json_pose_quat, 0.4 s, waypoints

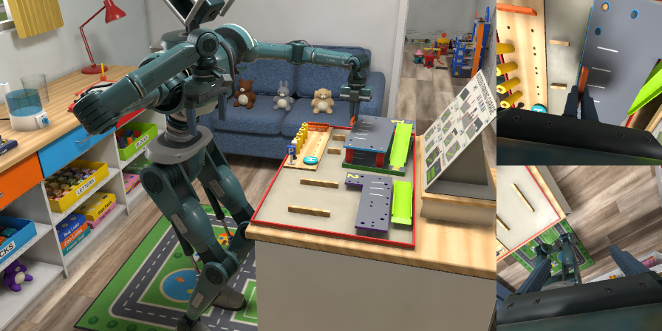R 239 -313 347, 0 -1 -100, -19 -98 1, 110. L 484 365 146, 0 -1 -100, 100 1 0, 7. Base. Camera 812 -1291 800, -38 80 -46, 91 41 -3
{"right": {"position": [0.239, -0.313, 0.347], "rotation": [0.003, 0.995, -0.097, -0.002], "gripper": 0.110}, "left": {"position": [0.484, 0.365, 0.146], "rotation": [0.003, 0.705, 0.709, -0.001], "gripper": 0.007}, "base": [0.000, 0.000, 0.000]}

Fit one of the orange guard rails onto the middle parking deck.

{"left": {"position": [0.487, 0.364, 0.134], "rotation": [0.005, 0.691, 0.723, 0.000], "gripper": 0.000}}
